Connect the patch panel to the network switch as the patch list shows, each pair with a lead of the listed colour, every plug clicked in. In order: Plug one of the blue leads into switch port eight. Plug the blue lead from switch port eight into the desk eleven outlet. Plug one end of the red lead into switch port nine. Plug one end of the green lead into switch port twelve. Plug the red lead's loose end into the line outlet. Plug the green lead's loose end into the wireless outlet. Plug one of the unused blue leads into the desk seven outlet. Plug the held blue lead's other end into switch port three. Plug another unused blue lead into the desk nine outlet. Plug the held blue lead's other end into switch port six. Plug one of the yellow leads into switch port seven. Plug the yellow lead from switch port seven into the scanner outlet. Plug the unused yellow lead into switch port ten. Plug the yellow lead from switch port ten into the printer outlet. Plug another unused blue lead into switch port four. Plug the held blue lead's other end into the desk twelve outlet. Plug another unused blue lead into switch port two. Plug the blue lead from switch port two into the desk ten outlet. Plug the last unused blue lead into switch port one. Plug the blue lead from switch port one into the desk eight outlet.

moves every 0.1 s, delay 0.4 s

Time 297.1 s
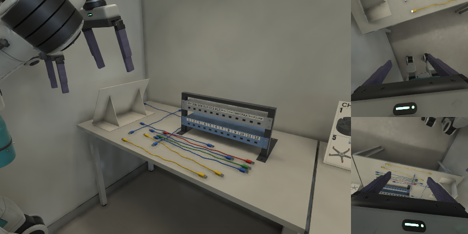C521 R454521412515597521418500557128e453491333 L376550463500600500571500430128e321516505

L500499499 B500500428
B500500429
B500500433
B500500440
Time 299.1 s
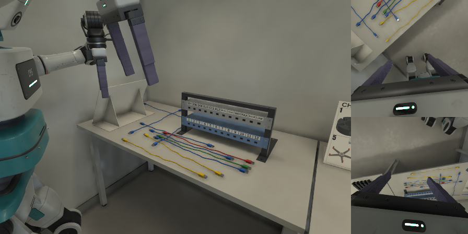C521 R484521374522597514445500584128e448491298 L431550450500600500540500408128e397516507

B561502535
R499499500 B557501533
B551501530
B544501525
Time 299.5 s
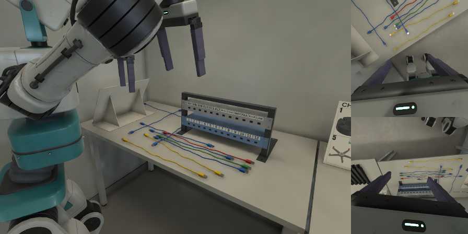C521 R512521402520597517436500577128e484491322 L450550472500600500550500413128e409516524

B536501520
B526501515
R499500498 L500499499 B516500510
hold
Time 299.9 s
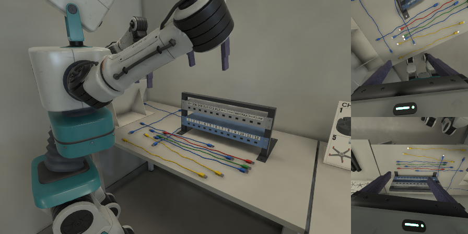C521 R532521427518597519429500570128e513491346 L464550491500600500558500419128e418516540

R499499498
hold
hold
hold
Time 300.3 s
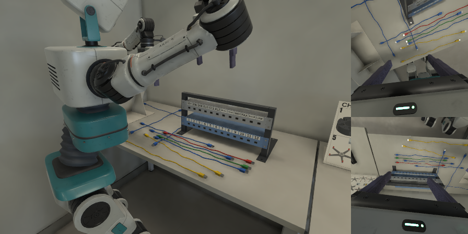C521 R539521439517597519426500567128e527491359 L469550500500600500562500421128e422516547

hold
hold
R501513505500500500460 L495490508500498500460e487487504
R503528511501499499460 L491481516500493500460e476472505
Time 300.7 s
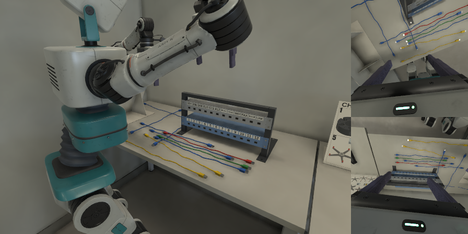C521 R539521438517597519426500567128e527491359 L469550499500600500562500421128e422516547

R504541516504497496460 L488475520501482499460e468464504
R506549521507496494500 L487474521502472499500e464462501
R506554523510494493460 L487477521502468499500e464463497
R507555524512493491460 L488481521502467499460e465466494
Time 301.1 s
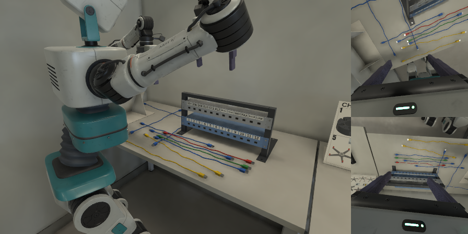C521 R539525440517597520426500567128e527492359 L467547502500600500564500423128e420513548

R507554525513492490460 L488485521502467499460e467469492
R506553525514491491464 L487488521502467499460e471476492
R506553526515491491500 L487492521502468500460e475482492
R506553526516491491500 L487496521502468500477e480489494
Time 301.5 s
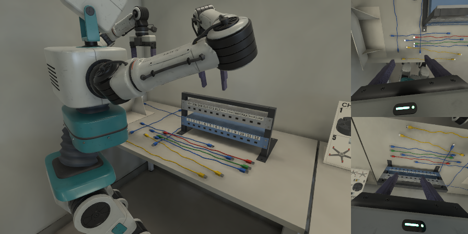C521 R542547449525592532421500561069e530501356 L462537511501600503590500456094e405497548

R505552525516492492500 L488499521502467500500e485496498
R505552524515492493500 L488502520502467501500e488499500
R505551523513493494500 L488505519503467501500e490500500
R504549521511494495500 L488506517503467501500e491501500
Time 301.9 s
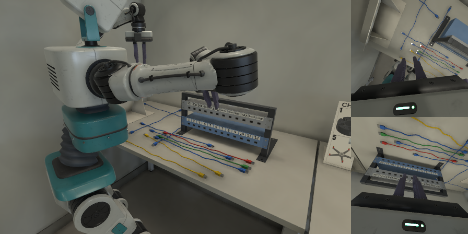C521 R545571460532579553414500551023e531513350 L456532520500600506600500505023e391486545

R502540517508495496500e501534509 L488507516502468502500e492502500
R502528511505497498500e498532504 L489508516501468502500e493502501
R502514505e497520501 L490508515501467502500e493502501
R502504501501500499500e499507500 L489508515502467502500e494502501
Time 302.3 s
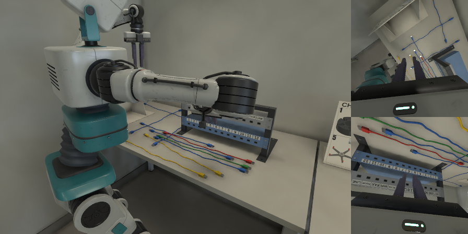C521 R547593471531563571409500541023e532526351 L451533529495600508584500554024e385485545

L489508515502467502500e493503501
L490508514501467502500e493503501
L490508513501467502500
L490508513500467502500
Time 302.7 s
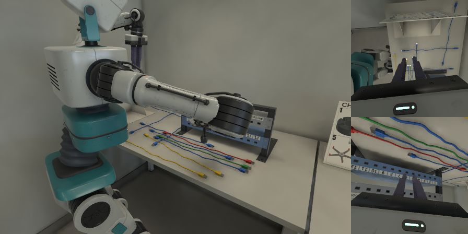C521 R547603475530558576407500537023e532539353 L446537536489599505547501588024e382486545

L491508513500468502500
L491509513500468502500
L491508513500467502500e492504501
L491508514499467502500e491503500
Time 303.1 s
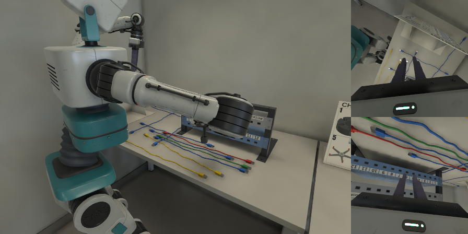C521 R548603475530557576407500537023e532539353 L442540542484599500498500600024e379488546

L491508513499468502500e491509502
L492508513499467502500
L492508514499467502500
L492508514499468501500
